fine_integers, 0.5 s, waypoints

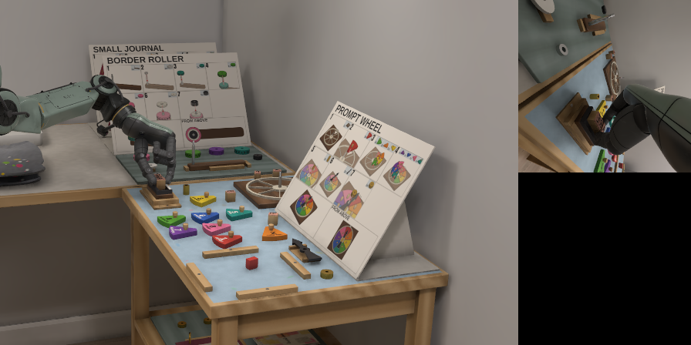R 552 184 58, 4 -66 -75, 100 7 -1, 7, tips 20 38 148, 21 73 150, 9 54 76, -13 52 68. Base. Camera 226 -1812 690, 27 92 -29, 96 -27 4
55236,18379,5758,17339,18615,-6552,651,2027,3761,14835,2135,7275,15004,855,5369,7595,-1345,5222,6773,0,0,0

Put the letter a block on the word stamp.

55232,18661,5689,17343,18624,-6542,0,2161,5310,14391,2377,5728,14499,851,5284,7642,-1343,5230,6775,-24,0,2
